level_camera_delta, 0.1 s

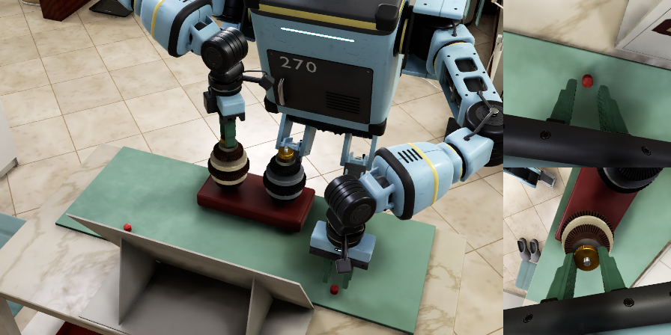R -52 770 1012, 0 100 0, 31 0 -95, 29. L 165 911 737, -2 100 -1, -93 -1 36, 28. Camera 1819, 0 65 76, 100 0 0

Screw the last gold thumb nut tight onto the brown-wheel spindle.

R500500500500548501512 L500500500
